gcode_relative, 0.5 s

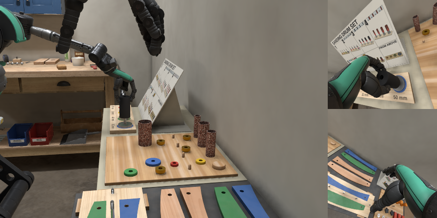R 417 -384 414, 0 0 -100, 100 0 0, 96, tips 15 -12 123, 21 106 124, 4 106 125, -13 107 122, -28 104 102. L 433 472 127, 0 1 -100, -90 -44 -1, 38, tips 15 -17 125, 24 -70 126, 6 -70 125, -10 -43 56, -22 -42 51. Base. Camera 439 -808 445, 12 95 -27, 99 -12 1

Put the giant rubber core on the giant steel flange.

T2 G91 G1 X0.0 Y0.5 Z-25.6 A0.0 B0.0 C0.0 S25.4
T2 M100 (thumb) -1.6 19.2 3.0
T2 M100 (index) 1.0 -10.6 2.1
T2 M100 (middle) 0.2 -8.4 2.2
